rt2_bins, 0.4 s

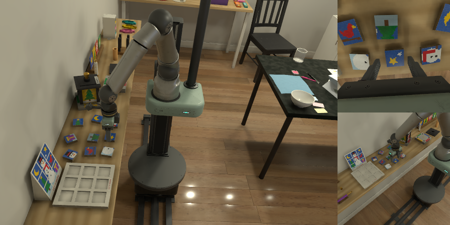R 384 -261 878, 0 0 -100, -100 0 0, 66. Base. Camera 1343 -91 1799, -78 7 -63, 1 100 10

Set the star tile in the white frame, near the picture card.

0 126 128 114 128 128 127 102 128 128 128
